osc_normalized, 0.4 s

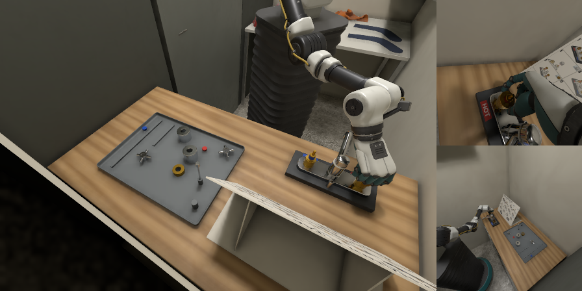R 675 -222 80, 2 12 -99, 99 -16 0, 13, tips -2 26 124, 32 63 125, 6 45 69, -10 42 61, -22 41 56. Base. Camera 805 -705 589, -61 20 -76, 36 93 -4

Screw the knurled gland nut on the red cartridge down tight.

[0.000, 0.000, 0.000, 0.000, 0.000, 0.000, 0.88, 0.056, -0.011, -0.011, -0.040, 0.017, -0.001, 0.000, 0.000, 0.000, 0.000, 0.000, 0.000, 0.000, 0.000, 0.000, 0.000, 0.000, 0.000]
